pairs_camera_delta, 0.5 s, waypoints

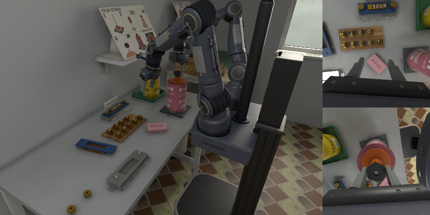R 101 -208 1282, -1 88 48, 77 31 -55, 45. L -73 -104 1111, -23 75 62, 62 -37 69, 60. Base. Camera 689, 2 -88 -48

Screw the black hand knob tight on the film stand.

R: position x=-1 y=+0 z=+1 rotation rx=-0.3 ry=+51.0 rz=+28.1 grip=-9 | L: position x=+0 y=+0 z=+0 | base forward=+0 left=+0 turn_left=+0.0
